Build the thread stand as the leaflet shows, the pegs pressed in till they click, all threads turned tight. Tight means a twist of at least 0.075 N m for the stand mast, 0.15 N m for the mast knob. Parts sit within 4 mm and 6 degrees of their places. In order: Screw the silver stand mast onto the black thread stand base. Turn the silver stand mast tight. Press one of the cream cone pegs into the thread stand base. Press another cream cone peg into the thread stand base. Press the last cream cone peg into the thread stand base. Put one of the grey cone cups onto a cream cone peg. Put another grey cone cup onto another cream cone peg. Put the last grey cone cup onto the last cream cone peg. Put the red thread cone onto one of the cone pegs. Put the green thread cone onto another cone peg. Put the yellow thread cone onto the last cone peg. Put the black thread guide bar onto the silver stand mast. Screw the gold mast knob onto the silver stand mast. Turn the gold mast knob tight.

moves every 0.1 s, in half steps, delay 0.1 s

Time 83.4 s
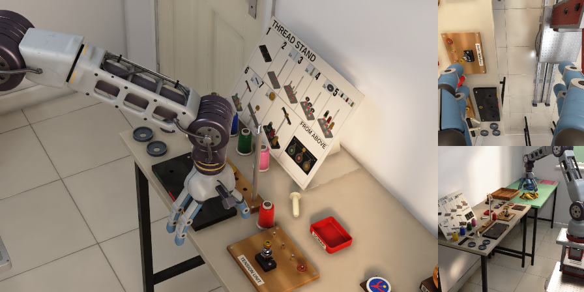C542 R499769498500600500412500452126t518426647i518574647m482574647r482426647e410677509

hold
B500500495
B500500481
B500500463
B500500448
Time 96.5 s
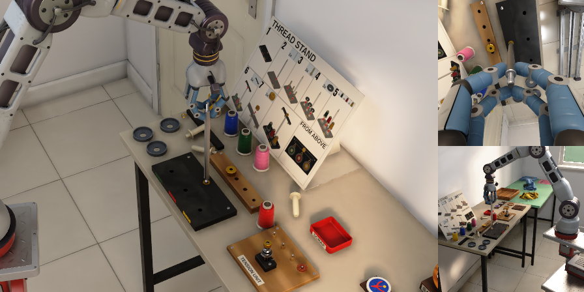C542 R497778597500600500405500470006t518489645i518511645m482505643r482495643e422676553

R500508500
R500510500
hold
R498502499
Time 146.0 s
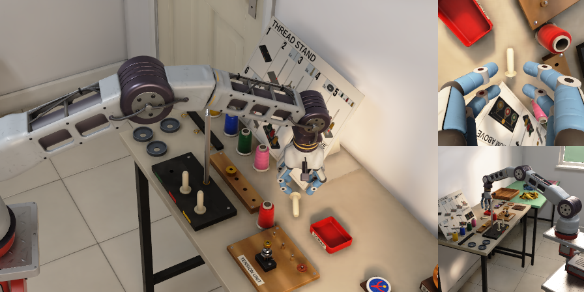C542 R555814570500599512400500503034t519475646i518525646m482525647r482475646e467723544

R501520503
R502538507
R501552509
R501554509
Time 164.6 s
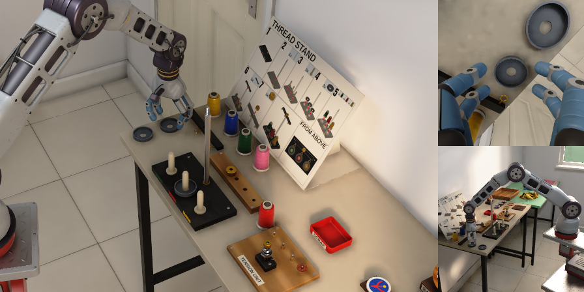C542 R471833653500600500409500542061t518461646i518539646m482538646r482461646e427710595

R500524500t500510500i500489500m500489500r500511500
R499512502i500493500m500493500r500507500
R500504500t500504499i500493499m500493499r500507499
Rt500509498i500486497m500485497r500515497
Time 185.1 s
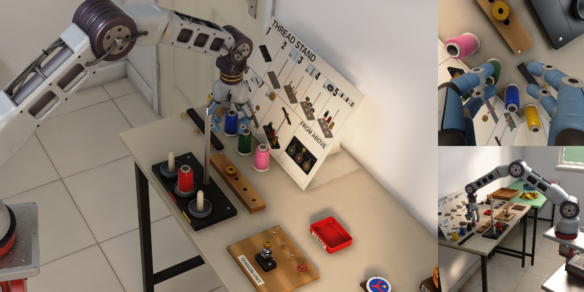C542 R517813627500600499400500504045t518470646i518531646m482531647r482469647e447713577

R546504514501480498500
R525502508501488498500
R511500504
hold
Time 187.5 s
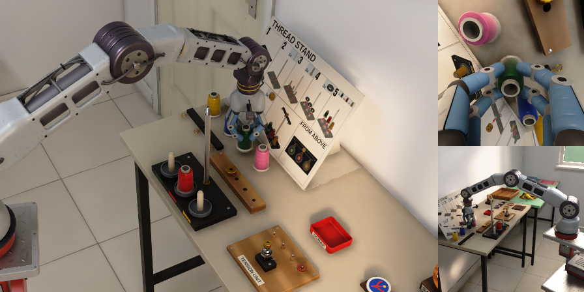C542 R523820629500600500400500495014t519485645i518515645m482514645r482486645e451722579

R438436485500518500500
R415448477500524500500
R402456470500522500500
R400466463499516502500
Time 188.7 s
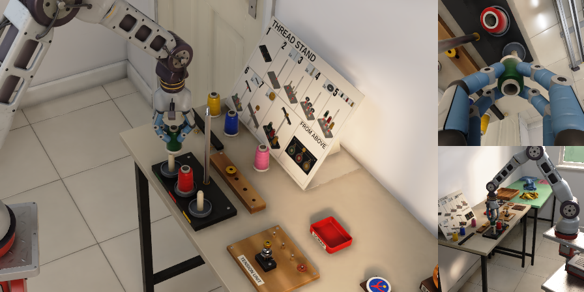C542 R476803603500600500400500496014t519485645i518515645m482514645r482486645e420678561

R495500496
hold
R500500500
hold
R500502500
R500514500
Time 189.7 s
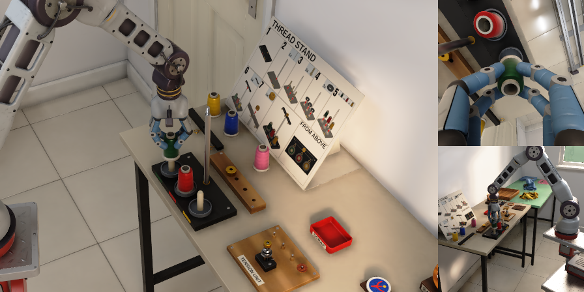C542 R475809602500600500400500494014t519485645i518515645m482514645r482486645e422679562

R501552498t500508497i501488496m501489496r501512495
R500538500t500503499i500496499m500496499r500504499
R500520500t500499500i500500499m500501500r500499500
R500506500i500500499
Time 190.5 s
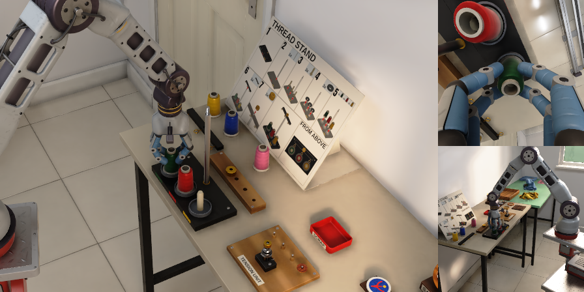C542 R475821602500600500400500494019t519482646i518517645m482516645r482484646e427685566

Rt500492500i500509501m500509500r500490500
Rt500495501i500506501m500507501r500493501
Rm500503501
R500496500
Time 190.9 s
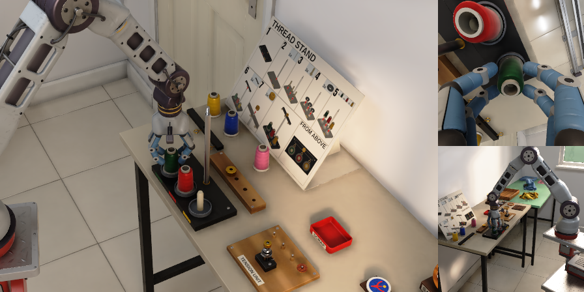C542 R475821602500600500400500494035t519474646i518525646m482525646r482474646e427685566

R500480500
R502462501t500498500i500502500m500502500r500498500
R504450512t500495500i500506500m500506500r500495500
R511448529
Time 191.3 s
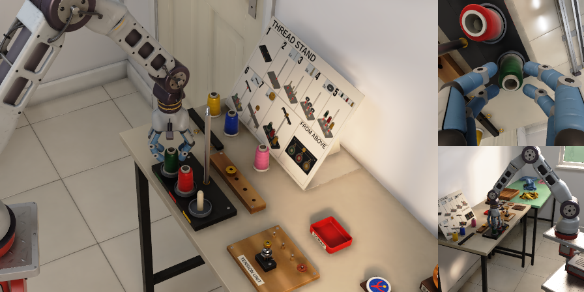C542 R475815603500600500400500494037t519473647i518526646m482526646r482473647e424682564

R522460558
R534480586i500501500
R541496603
R544502606
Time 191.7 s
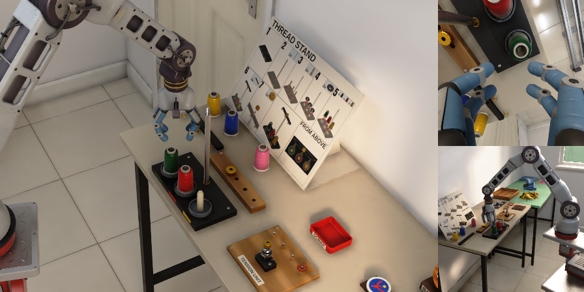C542 R481808617500600499400500494045t519469647i518531646m482531646r482469647e426687571

R545508609
R543510608
R544514606
R546514607
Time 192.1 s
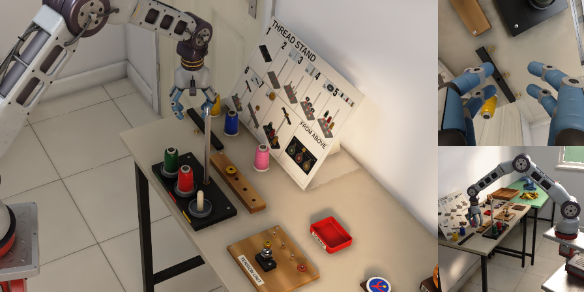C542 R489810637500600499400500494045t519469647i518531646m482531646r482469647e431699581

R544514604
R542510599
R535508582503500499500
R527508562
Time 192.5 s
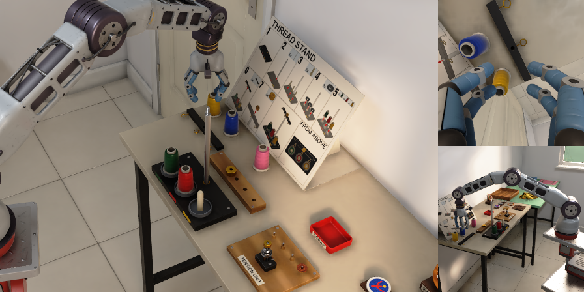C542 R499813662500600499400500494045t519469647i518531646m482531646r482469647e438727597

R518504540
R509502522
hold
R501500503
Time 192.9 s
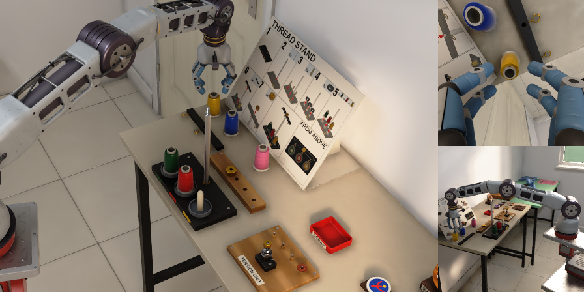C542 R502814669500600500400500494045t519469647i518531646m482531646r482469647e440737600

hold
R502500501
hold
hold
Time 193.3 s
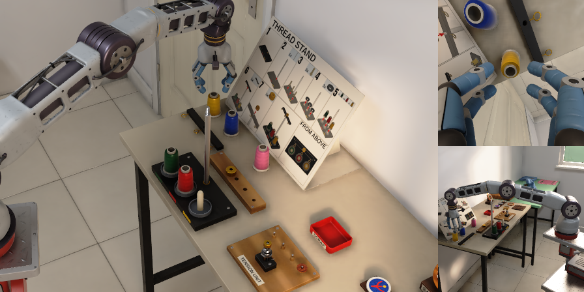C542 R503814670500600500400500494045t519469647i518531646m482531646r482469647e440738600

R500514500
R502530501t500502500i500499500m500498500r500502500
R502542501t500505500i500495500m500495500r500506500
R500542500t500509500i500492500m500492500r500509500
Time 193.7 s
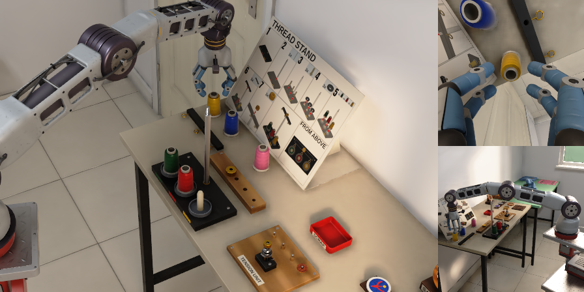C542 R503818670500600500400500494044t519470647i518530646m482530646r482470647e440739600

R500540500t500510500i500489500m500490500r500511500
R500532500t500511500i500489500m500489500r500511500
R500524500t500505500i500494500m500494500r500506500
R500514500t500504500i500495500m500495500r500505500
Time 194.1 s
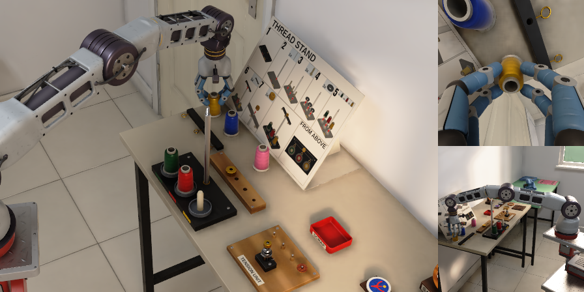C542 R503826670500600500400500494019t519483647i518518646m482518647r482483647e441744601

Rt500503499i500497499m500497499r500504499
Rt500508497i500490496m500489496r500511495
Rt500512495i500483493m500482493r500518492
Rt500513494i500482492m500481492r500519491
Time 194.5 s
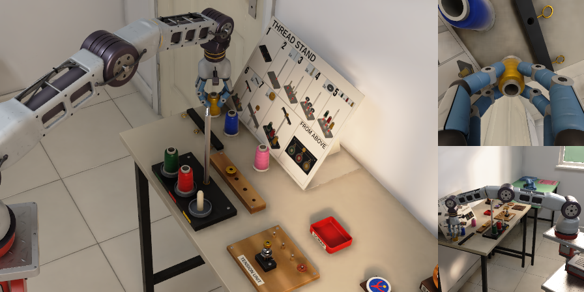C542 R503827670500600500400500494014t519486646i518516646m482516646r482485646e441744601

Rt499512495r500517493
Ri500483493m500483493
R500496500
R500480500
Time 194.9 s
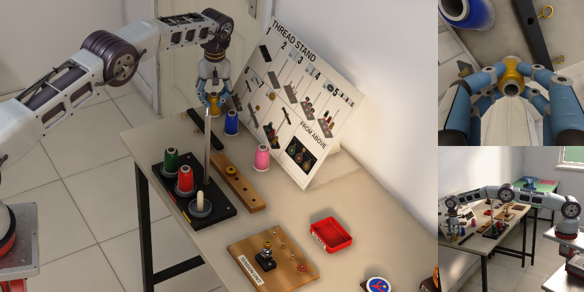C542 R503827670500600500400500494012t519487646i518515645m482515646r482486645e441744601

R499462497
R490446480500496500500
R480442459500494500500
R469444436500490500500
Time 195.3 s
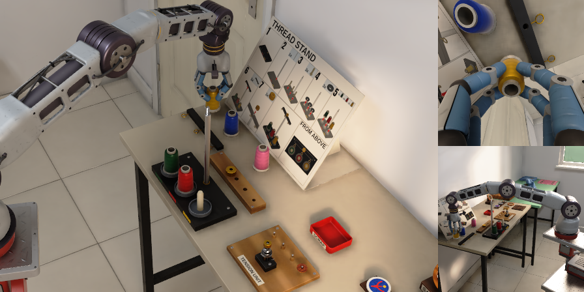C542 R501816665501600500400501492012t519487646i518515645m482515646r482486645e439730598

R460458419500488500500
R454462406500488500500
R451466398499488502500
R452470393499488502500
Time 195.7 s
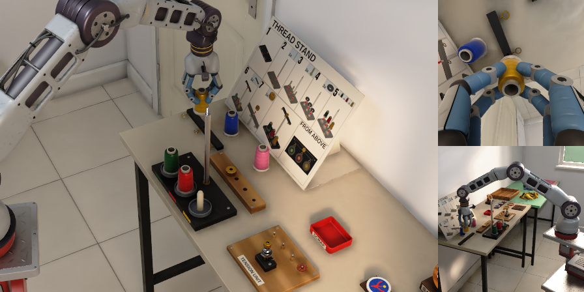C542 R493809649501600501401501484012t519487646i518515645m482515646r482486645e434709589

R455470391498488499500
R459472391498490499500
R462474390497492501500
R465476388499494502500
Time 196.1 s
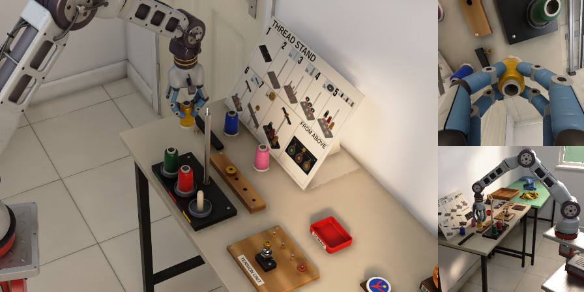C542 R482802622501600501403501475012t519487646i518515645m482515646r482486645e424685570

R469478388499494502500
R478480385
R490486382498502499500
R506492384498508499500
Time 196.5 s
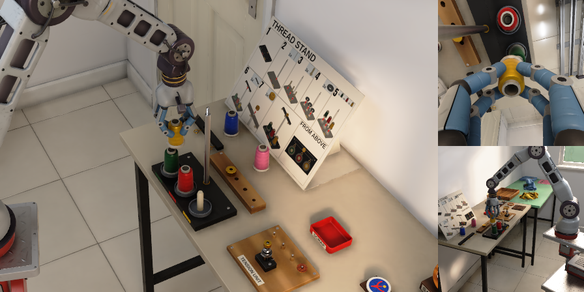C542 R478798597501600501404501473012t519487646i518515645m482515646r482486645e417674555

R524502388497512501500
R545514395497516501500
R560522406499520502500
R560524430499518502500
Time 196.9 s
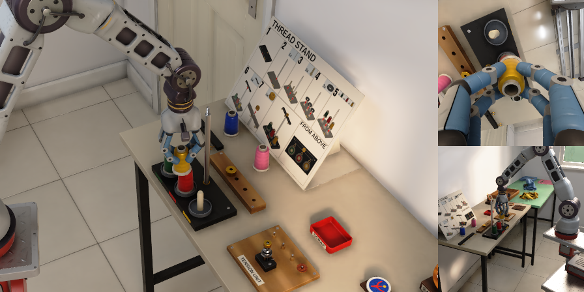C542 R486800575500600501401500485012t519487646i518515645m482515646r482486645e422674546

R550522452498516499500
R535514472498510499500
R520508484498506499500
R510504495
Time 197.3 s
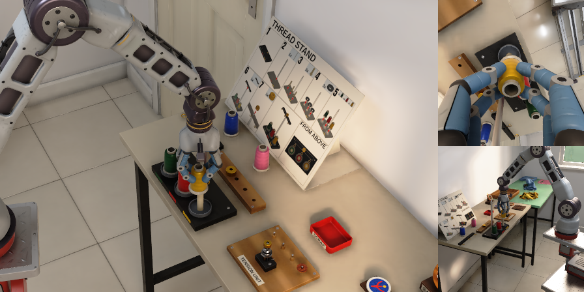C542 R494803567500600500400500493012t519487646i518515645m482515646r482486645e428677544

R503502499
hold
hold
R499510502
R499522504
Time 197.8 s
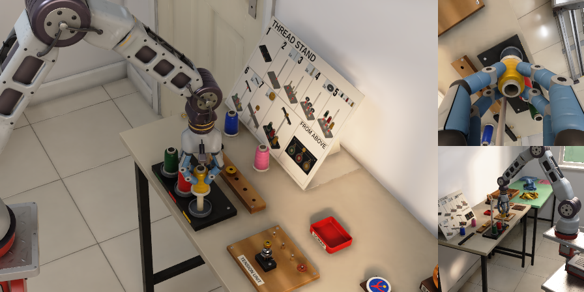C542 R495804567500600500400500493012t519487646i518515645m482515646r482486645e429678544

R499532502
R500538500
R500544500
R500550500
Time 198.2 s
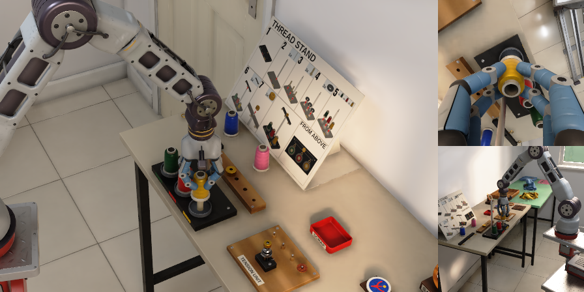C542 R494811567500600500400500493012t519487646i518515645m482515646r482486645e433681546

R500544500r500516494
R500536500t499509497i500487496m500487495r500512496
R500524500t500503499i500496499m500495499r500504499
R500514500t500500499i500501500m500501500r500500499
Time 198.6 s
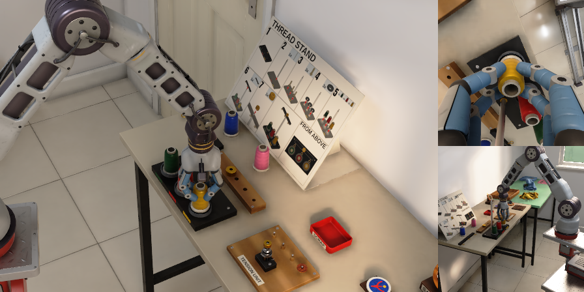C542 R494820567500600500400500493013t519486646i518515646m482515646r482486646e437685547

Rt500500499
Rt500499500m500501500r500500499
Rt500499500i500501500r500499500
Rt500497500i500503500m500503500r500497500
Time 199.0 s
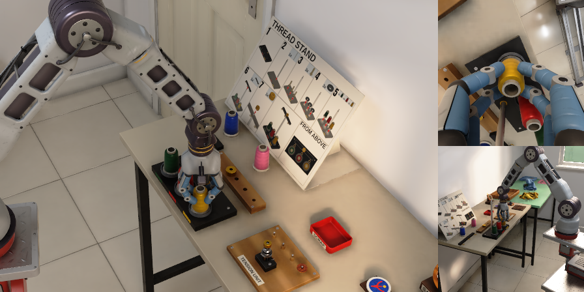C542 R494821567500600500400500493016t519484646i518517646m482517646r482484645e437685547

Rt499492500i500508500m500508500r500492501
Rt499490500i500511500m500510500r500489501
Rt499493501i500507501m500506501r500492501
Ri500502501r500497501
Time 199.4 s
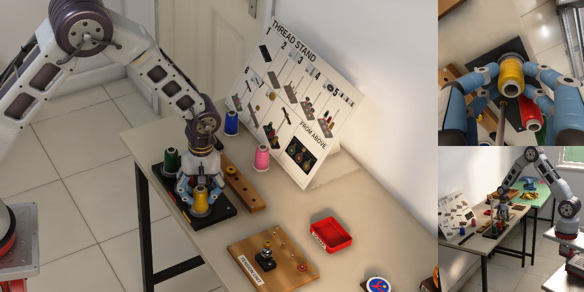C542 R494821567500600500400500493035t518475646i518526646m482526646r482475646e438685547

R500498500
R500480500
R499460502500502500500r500500499
R489444513500516500500r500499500
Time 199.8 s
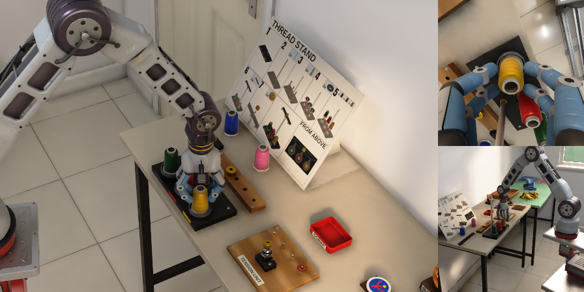C542 R494818567500600500400500494035t518474647i518526647m482526647r482475647e437685547

R477442530500536500500i500501500r500499500
R465452553501562498500
R456468572503584499500
R455478582503594499500
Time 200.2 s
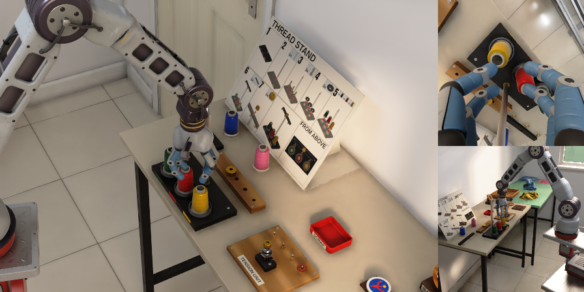C542 R487807578501600500407501536036t518474647i518526647m482526647r482474647e426677549

R462486584503596499500
R474494593503596499500
R484498600504598499500
R494504608504598501500
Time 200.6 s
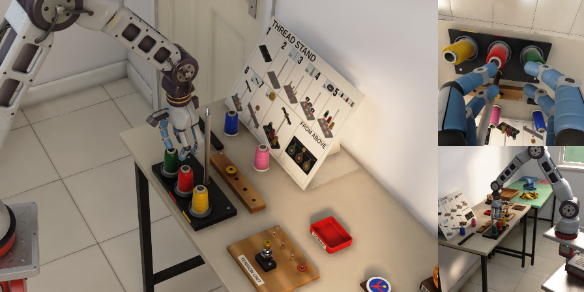C542 R482805595503600500446502584036t518474647i518526647m482526647r482474647e422677556

R503510615504598501500
R512516618504594501500
R518516618504590501500
R525520619503586503500
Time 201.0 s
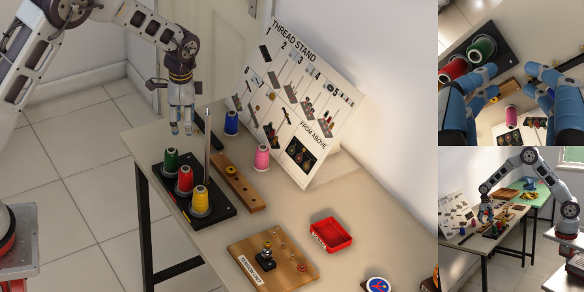C542 R483807620502600500514500599036t518474647i518526647m482526647r482474647e424685569

R525522619503584503500
R526524615504580501500
R526522608502574501500
R524520589502560501500
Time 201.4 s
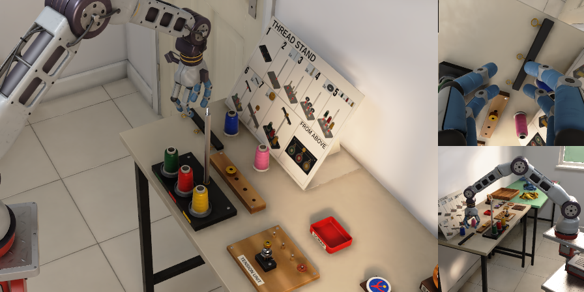C542 R489812648500600500573500569036t518474647i518526647m482526647r482474647e431705587

R519516568502546501500
R513508543502530501500
R507506523502516501500
R503500510
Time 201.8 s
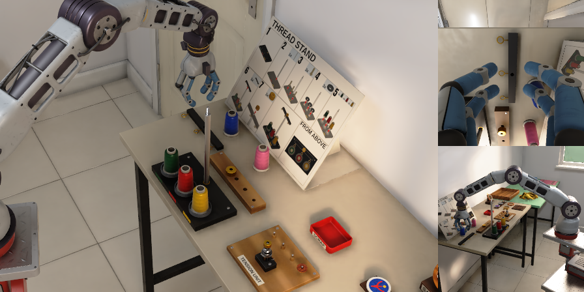C542 R492814658500600500587500549036t518474647i518526647m482526647r482474647e434715593

hold
hold
hold
R500518500
R500538500500502500500
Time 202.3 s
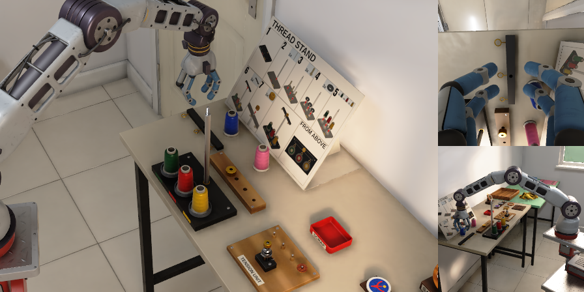C542 R492815659500600501587500549036t518474647i518526647m482526647r482474647e434716594

R498552499
R500552500
R500554500
R500550500
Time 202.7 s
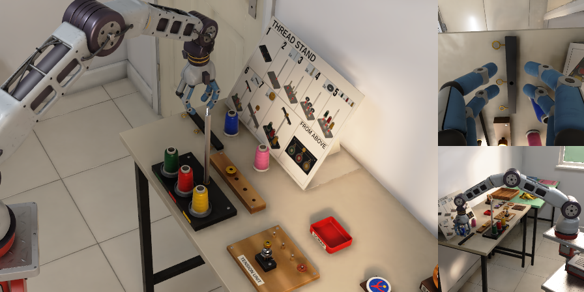C542 R492824659500600500588500548036t518474647i518526647m482526647r482474647e435720595

R500546500
R499540502t500502500i500498500m500497500r500502500
R500528500t500505500i500495500m500494500r500506500
R500516500t500509500i500491500m500491500r500509500
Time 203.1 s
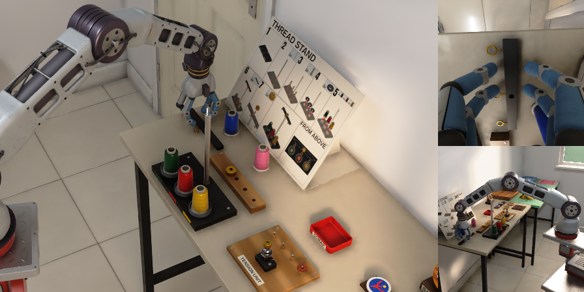C542 R491835659500600500588500548034t518475647i518526647m482525647r482475647e437726597

Rt500510500i500489500m500494500r500511500
R500502500t500505500i500495500m500494500r500506500
Rt500504500i500495500m500495500r500505500
Rt500507497i500490496m500490496r500509496
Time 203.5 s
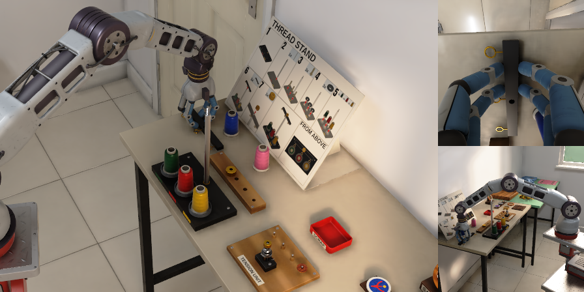C542 R492836659500600500588500548018t518484647i518518647m482517647r482484647e437726597

Rt500518491i500474487m500474487r500526487
Rt500528484i500461476m500461476r500538476
Rt500529483i500459474m500460474r500540474
Rm500460474r500540474
R500496500i500459474
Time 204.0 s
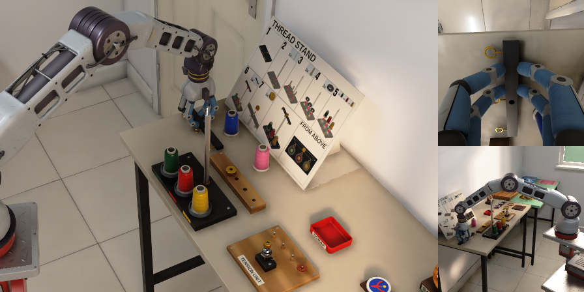C542 R492836659500600500588500548013t518486646i518516646m482515646r482486646e437726597

R500480500
R501458498
R499432489498498499500
R499414478498496499500
